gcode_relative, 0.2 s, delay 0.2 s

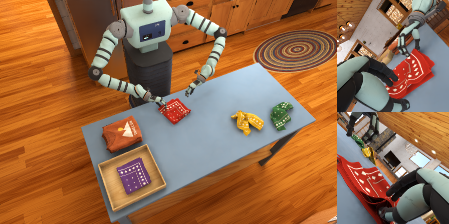R 506 -105 866, 48 39 -79, 61 50 61, 22, tips 13 22 104, 18 56 106, 4 57 105. L 503 87 902, 15 -39 -91, -32 85 -42, 36, tips 12 -15 105, 18 -64 105, 3 -64 106. Base. Camera 1304 -494 2098, -50 27 -82, 43 90 3

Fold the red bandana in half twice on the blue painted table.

T1 G91 G1 X-2.0 Y-1.3 Z-2.6 A0.0 B0.0 C0.0 S10.1
T1 M100 (index) 0.0 -2.0 -0.2
T1 M100 (middle) 0.0 -3.9 0.1
T2 G91 G1 X0.0 Y0.0 Z0.0 A0.0 B0.0 C0.0 S35.9
